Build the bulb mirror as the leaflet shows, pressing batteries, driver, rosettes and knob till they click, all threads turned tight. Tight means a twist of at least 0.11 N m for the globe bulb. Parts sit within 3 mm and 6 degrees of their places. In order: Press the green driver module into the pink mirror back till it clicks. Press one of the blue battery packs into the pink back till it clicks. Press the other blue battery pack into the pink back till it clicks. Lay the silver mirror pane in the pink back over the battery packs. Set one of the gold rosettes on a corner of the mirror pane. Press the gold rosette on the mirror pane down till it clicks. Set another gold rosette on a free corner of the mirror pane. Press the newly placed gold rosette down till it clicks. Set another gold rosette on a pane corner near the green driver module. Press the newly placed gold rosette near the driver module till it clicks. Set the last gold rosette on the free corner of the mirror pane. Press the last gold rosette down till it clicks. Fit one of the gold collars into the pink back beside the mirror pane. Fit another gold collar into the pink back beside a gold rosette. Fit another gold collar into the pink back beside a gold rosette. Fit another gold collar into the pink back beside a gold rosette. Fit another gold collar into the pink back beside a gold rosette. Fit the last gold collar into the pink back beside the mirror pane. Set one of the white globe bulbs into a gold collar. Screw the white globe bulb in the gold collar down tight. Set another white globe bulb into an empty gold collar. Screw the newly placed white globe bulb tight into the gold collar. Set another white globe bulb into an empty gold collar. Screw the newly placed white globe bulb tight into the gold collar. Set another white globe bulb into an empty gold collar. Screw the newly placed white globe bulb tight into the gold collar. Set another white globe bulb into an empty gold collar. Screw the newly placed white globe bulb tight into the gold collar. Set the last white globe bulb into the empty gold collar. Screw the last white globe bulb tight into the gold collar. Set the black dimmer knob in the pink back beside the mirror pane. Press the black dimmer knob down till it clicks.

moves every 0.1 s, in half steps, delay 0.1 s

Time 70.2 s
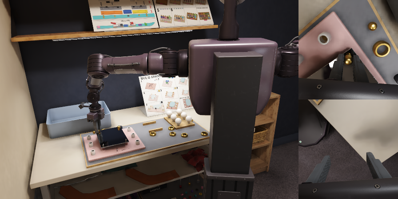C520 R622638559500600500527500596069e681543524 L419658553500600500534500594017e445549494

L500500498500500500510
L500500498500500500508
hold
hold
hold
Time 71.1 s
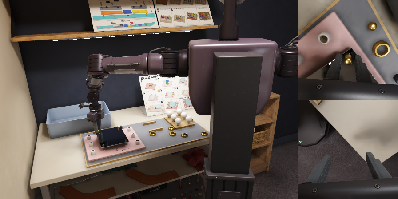C520 R622638559500600500527500596069e681543524 L419656553500600500534500594025e445549494

L495484474
L493498474
L497506485
L501510494
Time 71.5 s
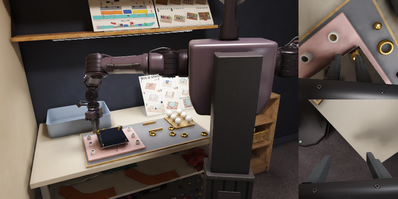C520 R622638559500600500527500596069e681543524 L418654549500600500534500594025e445548489

L502510498
L502514498
L502520498
L502524498
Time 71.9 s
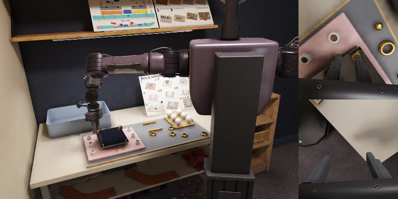C520 R622638559500600500527500596069e681543524 L418655548500600501534499594025e445548489

L502528498
L500532498
hold
hold
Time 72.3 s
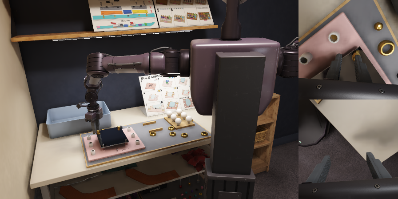C520 R622639559500600500527500596069e681544524 L418655548500600502534498594024e445548490

hold
L500512498
L500494498
L502476500496504499500
L498462508498512502505
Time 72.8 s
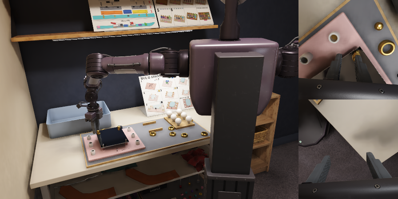C520 R622639560500600500527500596069e681544524 L418655549500600501534499594025e445548489

L489474530500540502500
L477498558500570500510
L470524573500582500500
L467538575500582500511
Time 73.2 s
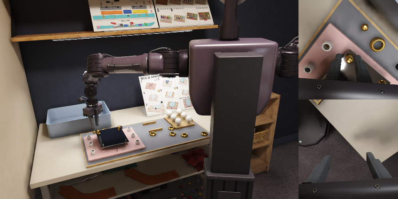C520 R622638559500600500527500596069e681543524 L415651556500600500561500580025e446550497

L476532556500564500500
L485518532502540502500
L494504509502518502500
hold
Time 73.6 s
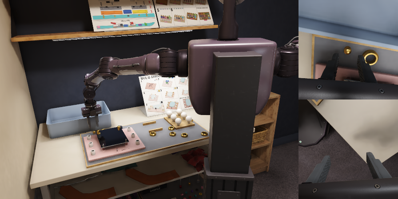C520 R621639560500600500527500596069e681543524 L409658569500600500590500543036e453557516

L501496496
hold
L502500498
hold
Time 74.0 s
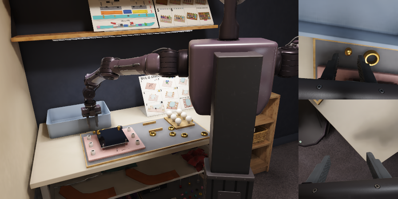C520 R622638559500600500527500596069e681543524 L408658569500600500591500541036e453557517

hold
hold
L503496495
hold
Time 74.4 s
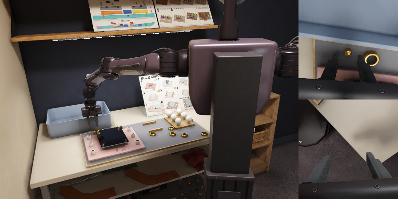C520 R622638559500600500527500596069e681543524 L409658569500600500591500541036e453557517

hold
L502498498500502500500
hold
L505506497
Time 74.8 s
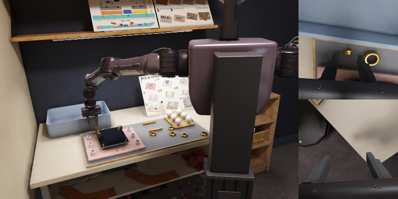C520 R622638559500600500527500596069e681543524 L408658569500600500591500541036e453557517

L505524495
L503536497
L503540497e518522522
L503532497
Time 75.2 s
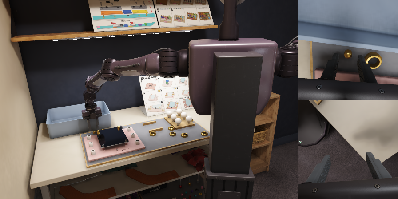C520 R622638559500600500527500596069e681543524 L409663569500600500591500540036e455560519

L502514498
L501502496502500500464
hold
L503498495
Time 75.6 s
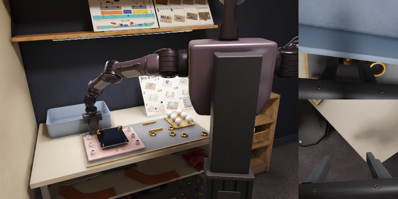C520 R622638559500600500527500596069e681544524 L409668569500600500592500540036e456562520

hold
hold
hold
L503488497
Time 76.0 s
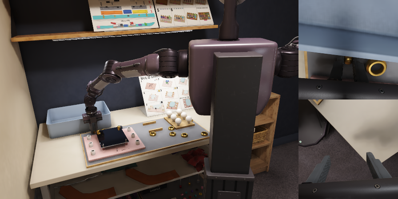C520 R622638559500600500527500596069e681544524 L409668569500600500592500540017e456562520

L503468497
L504440491
L511412480500498500500
L522414454
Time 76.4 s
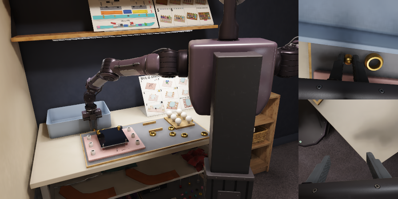C520 R622638559500600500527500596069e681544524 L409661568500600500592500540017e453557516

L537444422498498500500
L546476402498496500500
L550494392
L553502389500496498500
